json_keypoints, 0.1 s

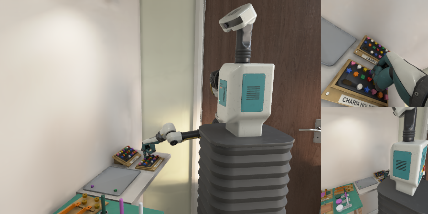R 387 -400 865, 21 -1 -98, 86 -47 19, 0, tips 21 44 80, 17 47 124, 6 44 75, -10 40 66, -22 39 59. Base. Camera 451 1013 1445, -11 -98 -19, -99 11 0
{"arm": {"points": [361.6, -398.1, 982.4, 378.3, -394.8, 863.1, 395.5, -404.3, 867.0], "thumb": [20.8, 44.3, 80.1], "index": [17.3, 47.4, 124.4], "middle": [5.8, 43.9, 74.7], "ring": [-9.8, 40.5, 66.4], "little": [-22.4, 38.8, 59.4]}, "base": [0.0, 0.0, 0.000]}

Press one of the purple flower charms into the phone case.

{"arm": {"points": [359.4, -398.7, 973.7, 376.3, -395.6, 854.5, 393.5, -405.0, 858.4], "thumb": [20.7, 44.4, 79.9], "index": [17.0, 47.6, 124.8], "middle": [5.8, 43.6, 75.3], "ring": [-9.9, 39.8, 66.6], "little": [-22.3, 38.9, 59.4]}}
